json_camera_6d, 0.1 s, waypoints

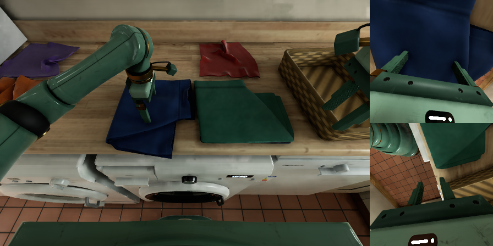R 308 -17 312, 0 56 83, 12 -82 56, 41. L -119 -61 524, 1 55 83, -4 83 -55, 110. Base. Head 0 56. Camera 1339, 0 -56 -83
{"right": {"position": [0.308, -0.017, 0.312], "rotation": [-0.993, -0.101, 0.065, 0.120, -0.820, 0.560], "gripper": 0.041}, "left": {"position": [-0.119, -0.061, 0.524], "rotation": [0.999, 0.030, -0.028, -0.041, 0.832, -0.553], "gripper": 0.110}, "base": [0.000, 0.000, 0.000], "head": [0.001, 0.980]}

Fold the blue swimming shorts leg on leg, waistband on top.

{"right": {"position": [0.309, -0.017, 0.312], "rotation": [-0.993, -0.097, 0.069, 0.119, -0.824, 0.554], "gripper": 0.041}, "left": {"position": [-0.118, -0.059, 0.527], "rotation": [1.000, 0.019, -0.021, -0.028, 0.830, -0.556], "gripper": 0.110}, "base": [0.000, 0.000, 0.000], "head": [0.001, 0.975]}
